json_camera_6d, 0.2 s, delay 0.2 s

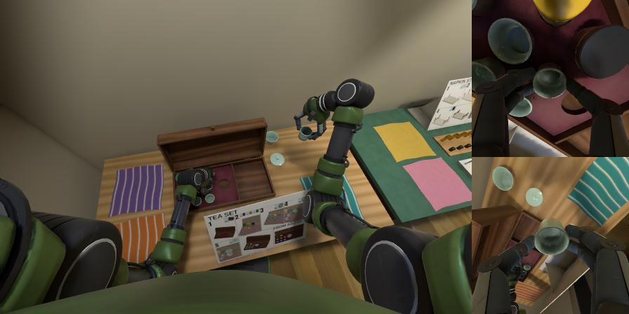R 276 -102 739, 0 50 87, 76 57 -32, 38, tips 0 -28 145, 12 28 147, -12 27 146. L -142 148 965, 0 49 87, 55 -73 41, 39, tips 0 28 146, 12 -28 147, -12 -27 146. Base. Head 3 60. Camera 964, 0 -50 -87
{"right": {"position": [0.276, -0.102, 0.739], "rotation": [0.652, -0.657, 0.379, 0.758, 0.565, -0.324], "gripper": 0.038, "thumb": [0.000, -0.028, 0.145], "index": [0.012, 0.028, 0.147], "middle": [-0.012, 0.027, 0.146]}, "left": {"position": [-0.142, 0.148, 0.965], "rotation": [-0.838, -0.475, 0.267, 0.546, -0.730, 0.411], "gripper": 0.039, "thumb": [0.000, 0.028, 0.146], "index": [0.012, -0.028, 0.147], "middle": [-0.012, -0.027, 0.146]}, "base": [0.000, 0.000, 0.000], "head": [0.051, 1.051]}

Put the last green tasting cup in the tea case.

{"right": {"position": [0.275, -0.102, 0.739], "rotation": [0.652, -0.657, 0.378, 0.758, 0.565, -0.325], "gripper": 0.024, "thumb": [0.000, -0.020, 0.143], "index": [0.012, 0.019, 0.145], "middle": [-0.012, 0.022, 0.145]}, "left": {"position": [-0.142, 0.149, 0.967], "rotation": [-0.838, -0.475, 0.268, 0.545, -0.731, 0.410], "gripper": 0.023, "thumb": [0.000, 0.023, 0.144], "index": [0.012, -0.023, 0.146], "middle": [-0.012, -0.023, 0.145]}, "base": [0.000, 0.000, 0.000], "head": [0.052, 1.050]}
